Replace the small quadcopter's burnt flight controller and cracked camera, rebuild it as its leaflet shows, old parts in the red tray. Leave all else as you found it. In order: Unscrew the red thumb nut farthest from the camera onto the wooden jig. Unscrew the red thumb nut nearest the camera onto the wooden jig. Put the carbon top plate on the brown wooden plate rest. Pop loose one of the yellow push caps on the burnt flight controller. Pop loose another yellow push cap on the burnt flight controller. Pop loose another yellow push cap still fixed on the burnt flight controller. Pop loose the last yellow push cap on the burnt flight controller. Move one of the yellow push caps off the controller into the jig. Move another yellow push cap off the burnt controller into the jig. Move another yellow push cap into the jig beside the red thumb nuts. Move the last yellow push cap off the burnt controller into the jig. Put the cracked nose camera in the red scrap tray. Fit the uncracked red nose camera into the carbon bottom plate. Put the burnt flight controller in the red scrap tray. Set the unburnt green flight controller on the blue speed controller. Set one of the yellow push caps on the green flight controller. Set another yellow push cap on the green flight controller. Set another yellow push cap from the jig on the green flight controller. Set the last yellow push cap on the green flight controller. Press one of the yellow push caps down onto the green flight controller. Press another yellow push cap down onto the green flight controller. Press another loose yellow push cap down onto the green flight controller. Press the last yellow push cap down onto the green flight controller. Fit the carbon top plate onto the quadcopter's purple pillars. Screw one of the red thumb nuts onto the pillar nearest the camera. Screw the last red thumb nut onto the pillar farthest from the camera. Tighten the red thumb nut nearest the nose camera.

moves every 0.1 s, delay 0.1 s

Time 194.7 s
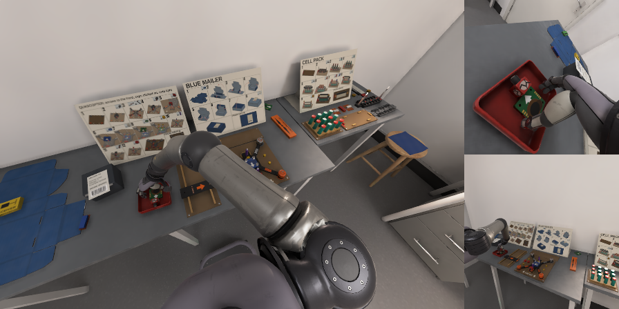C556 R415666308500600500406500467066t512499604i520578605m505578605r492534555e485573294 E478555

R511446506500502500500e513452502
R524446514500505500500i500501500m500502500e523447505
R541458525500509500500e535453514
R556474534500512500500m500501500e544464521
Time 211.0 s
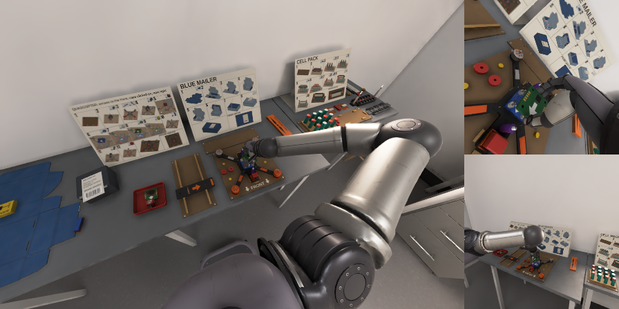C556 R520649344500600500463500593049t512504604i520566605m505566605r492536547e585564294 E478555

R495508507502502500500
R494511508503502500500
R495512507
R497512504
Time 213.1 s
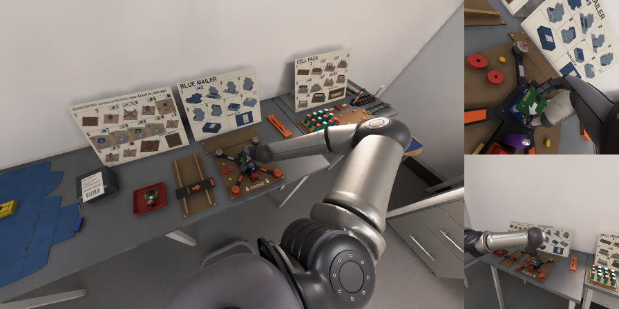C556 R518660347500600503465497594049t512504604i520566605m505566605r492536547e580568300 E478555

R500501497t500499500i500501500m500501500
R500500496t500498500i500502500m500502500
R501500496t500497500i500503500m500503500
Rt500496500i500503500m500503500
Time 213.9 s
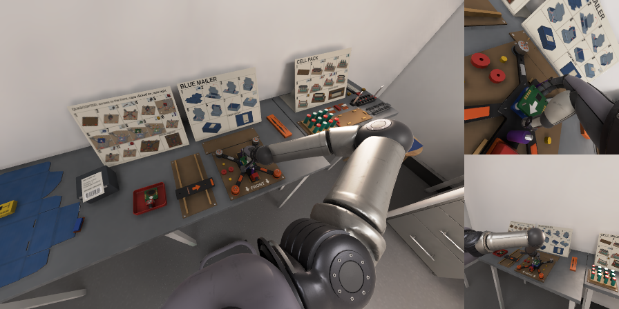C556 R518659345500600503465497594058t512501604i520571605m505572605r492536547e581569299 E478555

R505467500500518500500t500506500i500496500m500496500r500498509
R511474501500535500500t500514500i500488500m500488500
R516484502499552500500t500514500i500488500m500488500
R521493502499565500500t500512500i500495500m500495500r500500502
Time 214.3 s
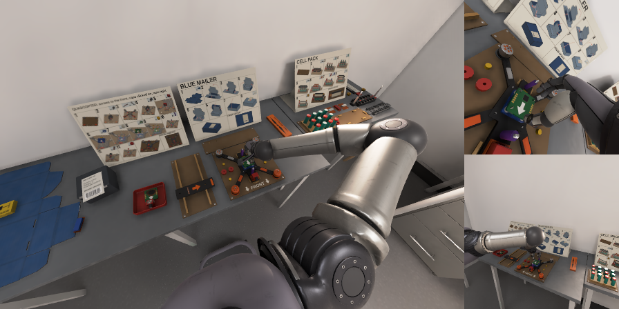C556 R521650346500600503487497599041t512510604i520563606m505564606r492534555e583566297 E478555

R523497503499571499500t501500500i500499500m500499500
R524498503500574499500t501503500i500496499m500497499r500500499
R524499502500575499500t500502500i500498500m500497500r500500499
R524499502500576499500t500504500r500501500
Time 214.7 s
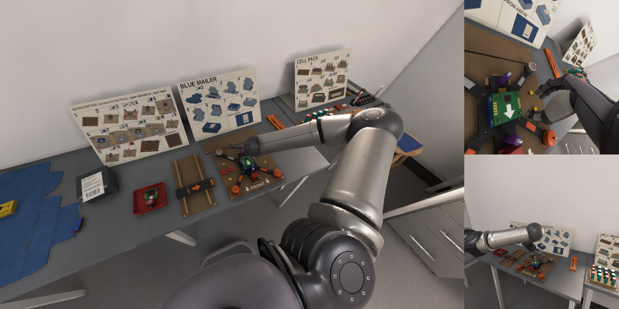C556 R528649347500600501558499582030t513516604i520558605m505559605r492534555e575564303 E478555

R524499502500576500500t500501500r500500501
R523500502500575500500t500506499i499497499m500497499r500500499e479511513
R522502501500572500500t500501500i500499500m500499500r500499500e485515510
R519514501500561500500t500506499i500497499m500498499r500500499e487521509
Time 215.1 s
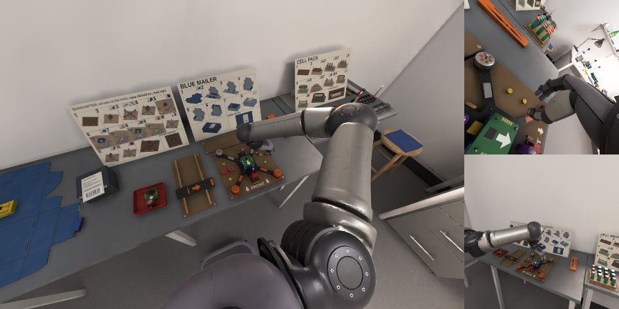C556 R536649348500600500599500515024t513520604i520557605m505557605r492534555e566566309 E478555

R515526500500548500500t500500501i500501500m500502500r500500501
R509532500500531500500
R505530499i500502501
R502521499t500499500
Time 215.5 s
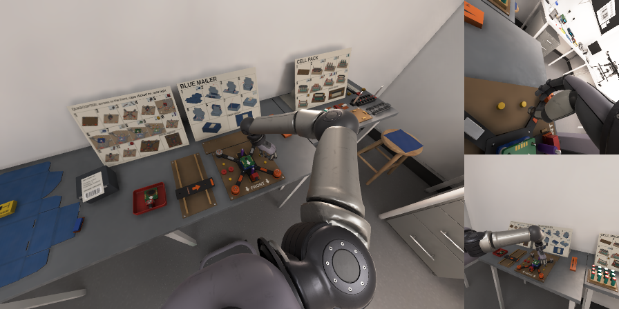C556 R541657348500600500594500465024t513521605i520557605m505558605r492534556e562572311 E478555

hold
hold
hold
hold
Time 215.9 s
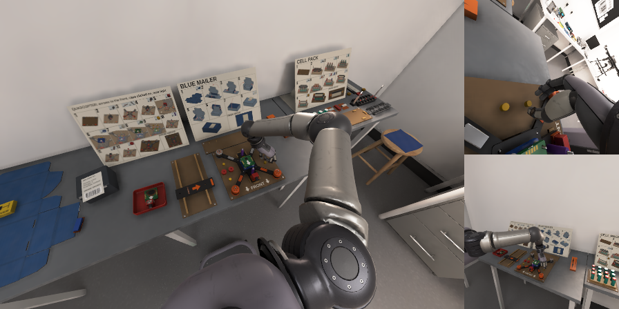C556 R541661348500600500592500462025t513521605i520558606m505558605r492534556e560575312 E478555

hold
R499507499t500501500i500499500m500499500
R500515498500501500500
R500520498
R500518499t500504500i500495500m500497500
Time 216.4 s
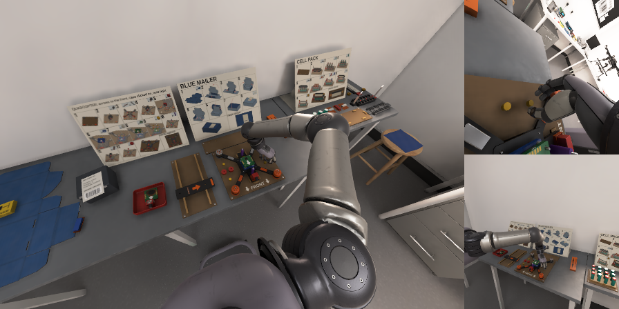C556 R541664348500600500592500461023t513521605i520557606m505558605r492534556e560575312 E478555

R499512499t500505500i500494500m500491500
Rt500505500i500494500m500496500
R499502499t500505500i500495500m500495500
Rt500505500m500497500
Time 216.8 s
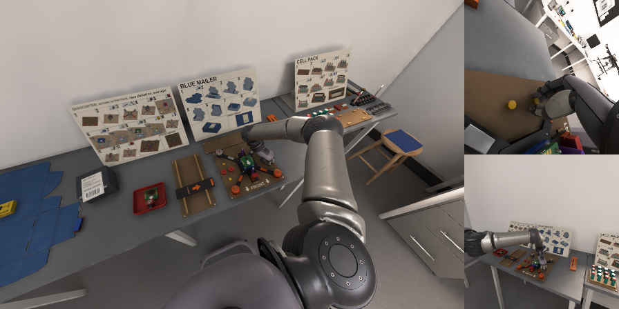C556 R541667348500600500592500461013t513526605i520552606m505552605r492534556e558578313 E478555

Rt500503499i500496499m500498500
Rt500509497i499493498m500496498r500500498
Rt501513495i499491497m500494497
Rt501513495i498491497m500494497r500500497
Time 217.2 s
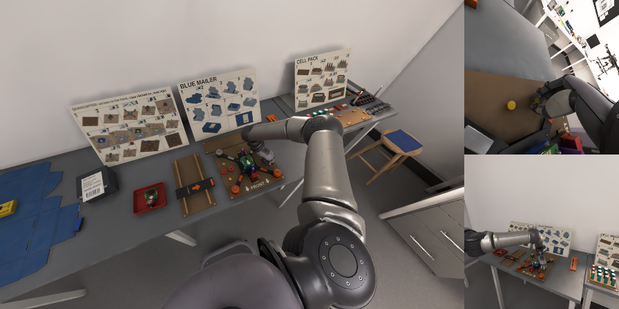C556 R541667348500600500592500461006t513530604i520549606m505549604r492534555e558578313 E478555

Rt502512496
Rr500500498
Rr500500498
Rt502511496r500500498
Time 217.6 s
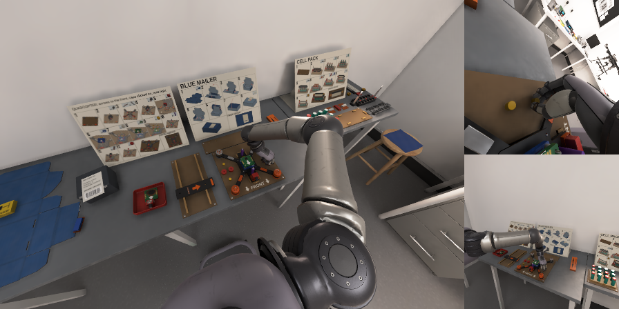C556 R541667348500600500592500461004t513531604i520549606m505548604r492534552e558578313 E478555

hold
Rr500500498
R499500499
R499495499
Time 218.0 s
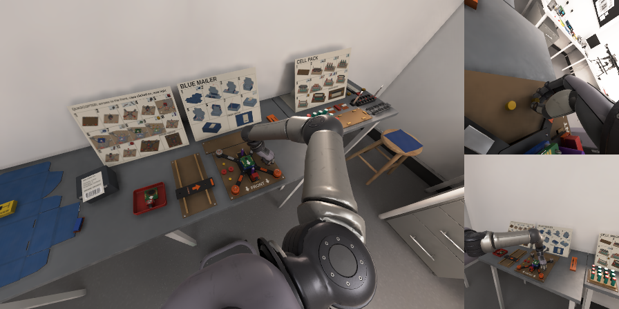C556 R541667348500600500592500461004t513531604i520549606m505548604r492534550e558578313 E478555

R499487499r500501498
R499475500e511490496
R496465499501499500500
R487460495501496500500
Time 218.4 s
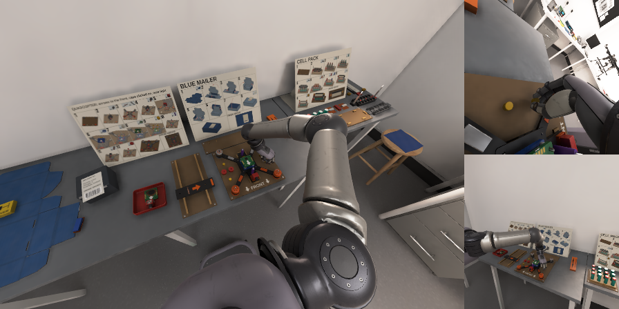C556 R541663348500600500592500461004t513531604i520549606m505548604r492535548e559576312 E478555

R475461492500493500500r500501499
R465471488500490500500
R459482487500488499500
R462492487500489499500
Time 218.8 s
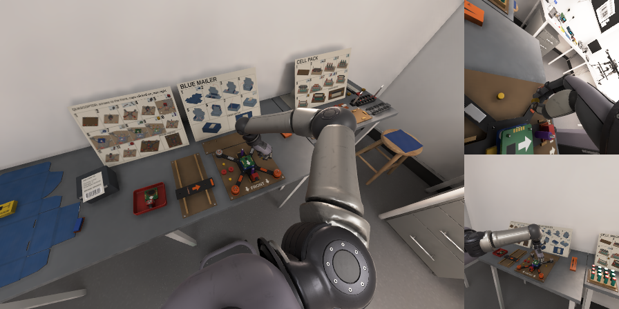C556 R534653346500600500595500468004t513531604i520549606m505548604r492536547e560571312 E478555

R468497489500491500500e484499505
R479499493500494500500
hold
R495499498
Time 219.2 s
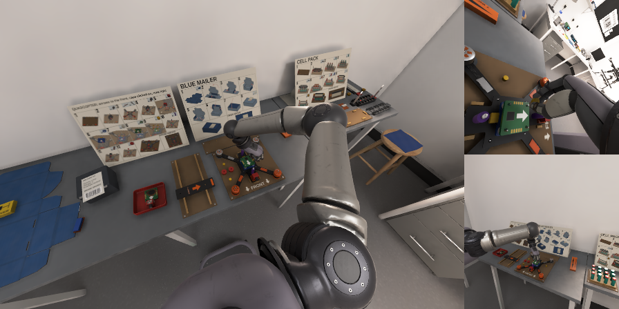C556 R525651343500600500597500477004t513531604i520549606m505548604r492536547e555569313 E478555

hold
hold
hold
R501505498498500502500
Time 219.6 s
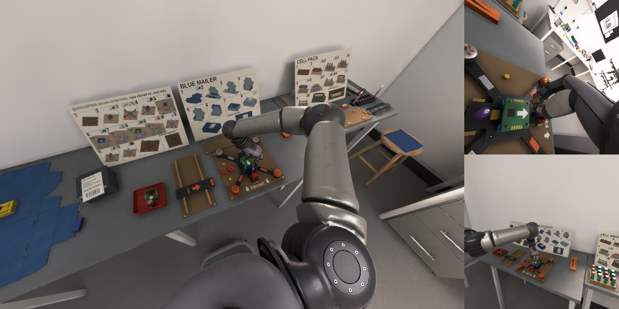C556 R524651343500600500597500478004t513531604i520549606m505548604r492536547e554569314 E478555

R502510498497500503500
R502513498497500503500
R501511498
R500509498
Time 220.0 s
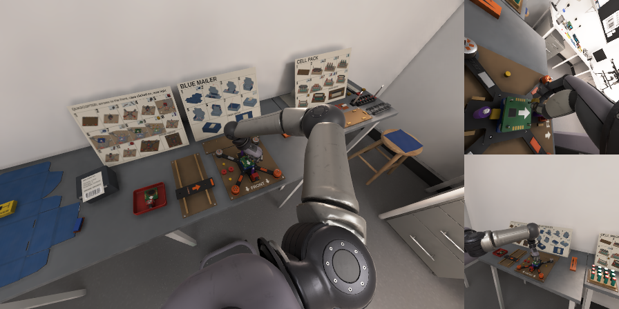C556 R525654342498600498597502478004t513531604i520549606m505548604r492536547e555570314 E478555

R500507498t500510497i499491497m499495499
R500506499
R500505499
hold
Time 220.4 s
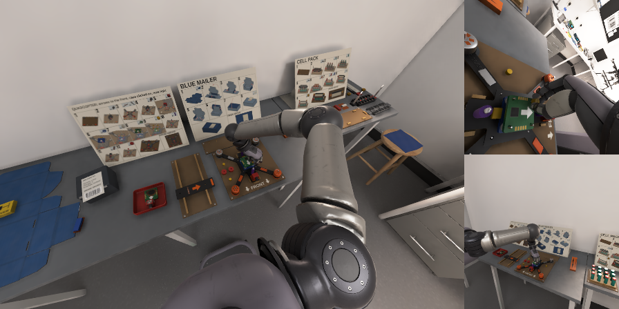C556 R525657342497600497597502478004t512531604i521547605m504547605r492536547e554572314 E478555

R499502499t502510497i498494498m500497498
Rt503508497i498495498
Rt503506498i498495498m501498499
Rt502506498
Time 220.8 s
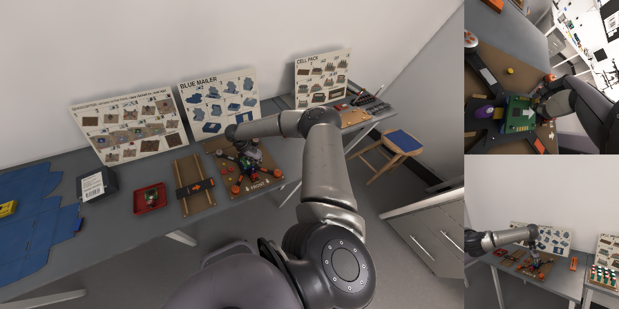C556 R525658342497600497597502478004t512531604i520548606m504547604r492536547e554572314 E478555

Rt502510497i498493498m500497499
Rt501508498i499494498
Rt500503499i500498499m500499499
Rt500499500i500501500m500501500
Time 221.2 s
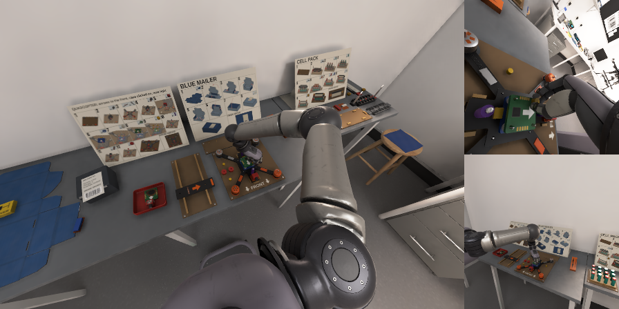C556 R525658342497600497597502478005t513530604i520548606m505547605r492536547e554572314 E478555

Rt500497500i500502500m500502500
Rt500496500i500503500m500504500
Rt500496500i500504500m500505500
Rt500495500i499507499m500507500r500499504
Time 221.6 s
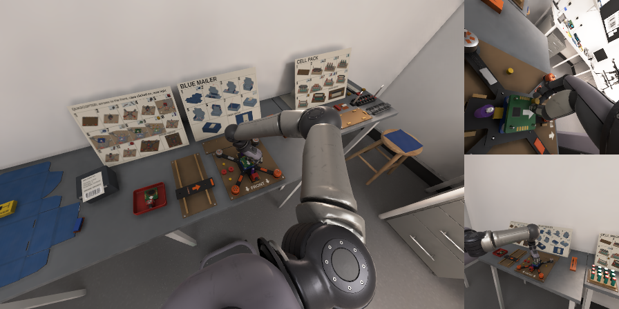C556 R525658342497600497597502478011t512527604i521551606m505550605r492536547e554572314 E478555

Ri499506500r500498506
Rt500497501r500499507
Rt500498500i500501500r500499505
R500498499m500501501r500500503
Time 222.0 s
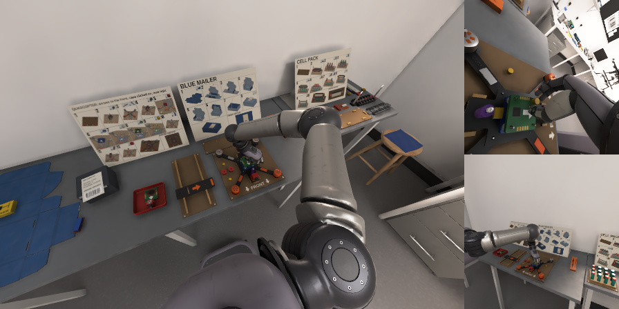C556 R525658342497600497597502478022t512522605i520557606m505556605r492534553e554572314 E478555

R501492500500497500500
R502486502500493500500t500499500i500501500m500501500
R506486508501479500500e511491496
R510490514501465500500e516491494
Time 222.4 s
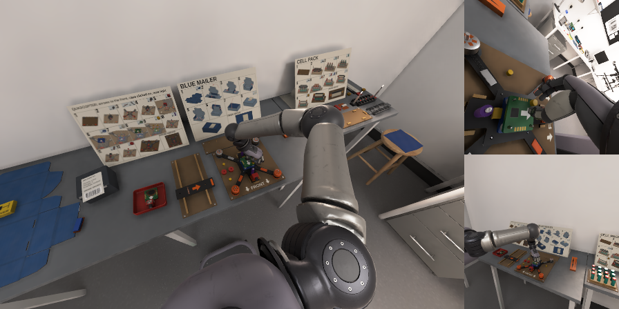C556 R525655343497600497598502482023t512521604i520557605m505557605r492534555e554571314 E478555

R514495521501449499500e522489491
R517498525502438499500e530489487
R518499527502431499500e540490481
R519500527502429500500
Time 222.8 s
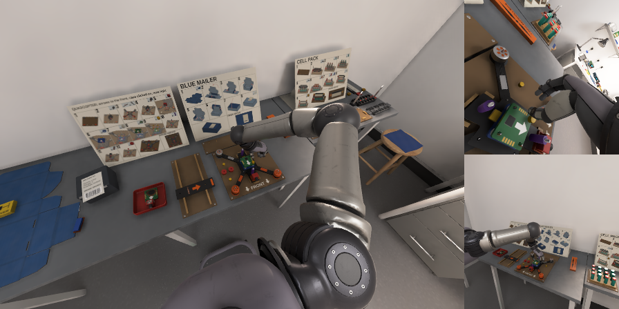C556 R530654349499600498594502534024t512521604i520558605m505558605r492534555e560568311 E478555

R517503524502434500500
R514509520502443500500
R509516513502460500500
R505521508501477500500
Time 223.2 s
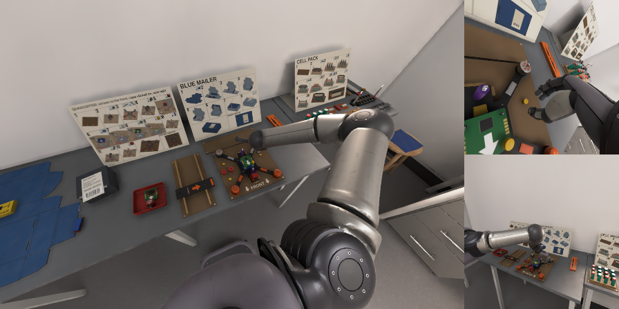C556 R535656357500600499551501586024t512521604i520558605m505558605r492534555e573567305 E478555

R502518503
hold
hold
hold
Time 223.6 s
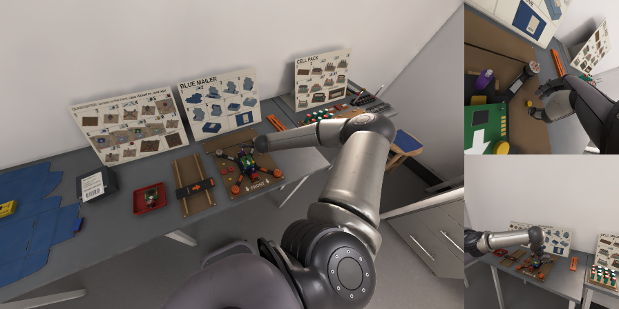C556 R536661359500600499539501592024t512521604i520558605m505558605r492534555e575569304 E478555

hold
R500507500501499500500t501500500
R501515501t501505500i500498500m500498500
R501519500t501500500i501500500m500501500
R500518500t500505499i500498499m500498499
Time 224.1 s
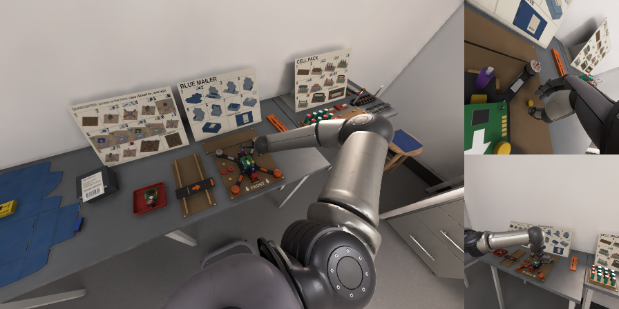C556 R536663359500600500539500592023t513522604i520558605m505557605r492534555e574569304 E478555

R499512499t500502500i500497500m500497500
Rt500503500i500496500m500491500
Rt500502501m500497501
Rt500503500i500496500m500496500
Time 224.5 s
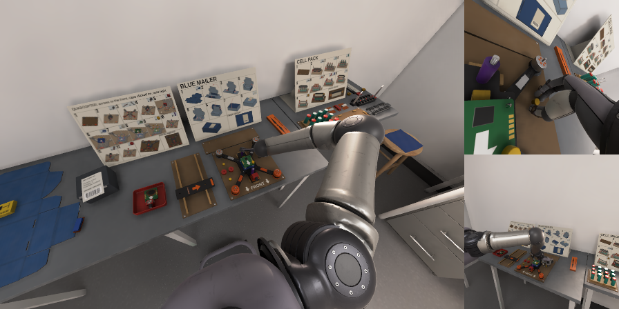C556 R536667359500600500538500592016t513525604i520554605m505553605r492534555e573571306 E478555

Rt500504500i500496500m500497500
Rt500504500i500496500
Rt500505499i499499500
Rt501511497i499496499m500496498r500500498
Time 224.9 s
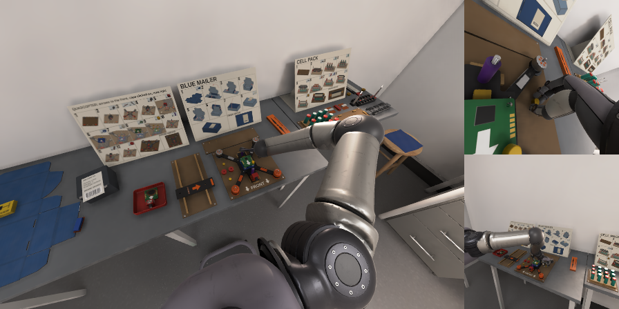C556 R536667359500600500538500592009t513527605i520550605m505549605r492534555e573572306 E478555

Rt501515495i499494498m500494497
Rm500494497r500500497
Ri499493498
Rm500494498r500500498
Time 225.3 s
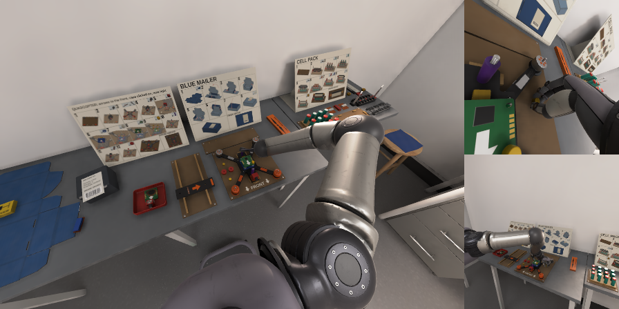C556 R536667359500600500538500592005t513531604i520549605m505548604r492534553e573572306 E478555

Rr500500498
R499501499500500500500
Rr500500498
hold
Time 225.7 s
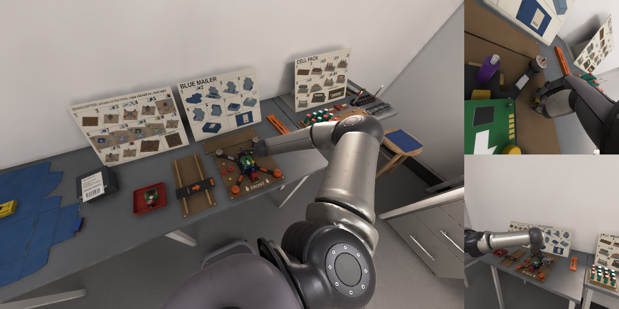C556 R536667359500600500538500592004t513531604i520549605m505547605r492534551e573572306 E478555

R499499499r500501498
R499494500
R499487500500500500500
R499475500t501511496r500501499
R498466498
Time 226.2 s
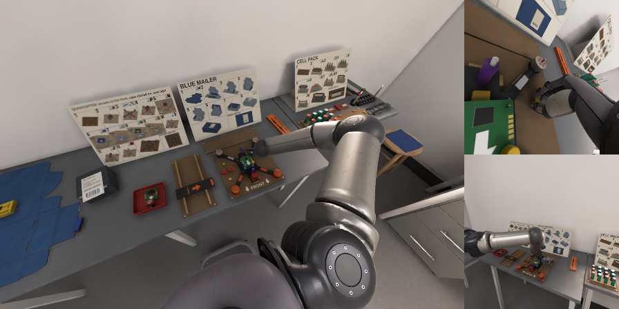C556 R536666359500600500538500592004t513531604i520549605m505547605r492535548e573571305 E478555

R489460493e513487489
R478460488
R467470483
R462482481
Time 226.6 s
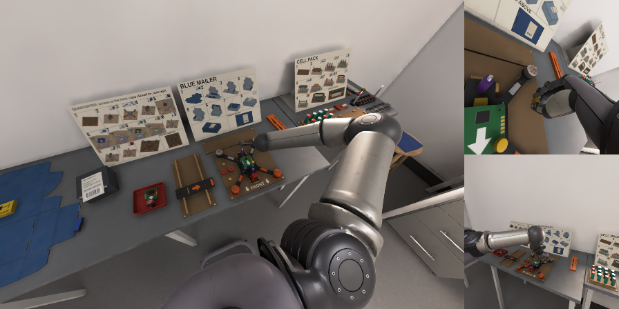C556 R534656358499600501539500592004t513531604i520549605m505547605r492536547e576567303 E478555

R463492482
R470497485
R480499490
hold
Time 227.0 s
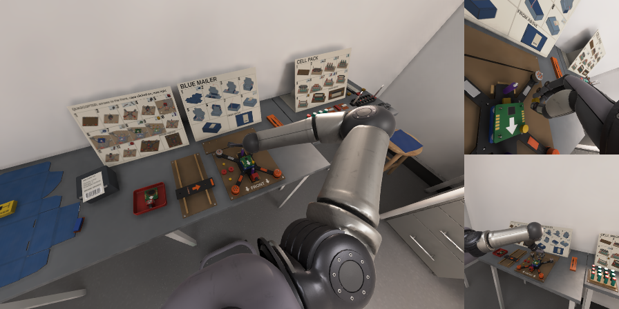C556 R523651352500600500538500592004t513531604i520549605m505547605r492536547e572564305 E478555

hold
hold
hold
R500506499
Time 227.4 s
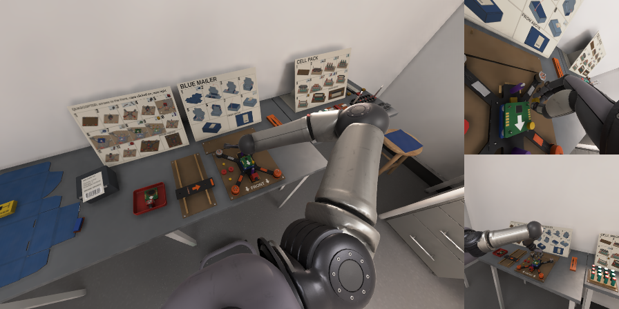C556 R521651351500600500538500592004t513531604i520549605m505547605r492536547e570564306 E478555

R501511498t501510497i498493497m500495498
R501514498
R501512499
R500510499i499494498m499496498
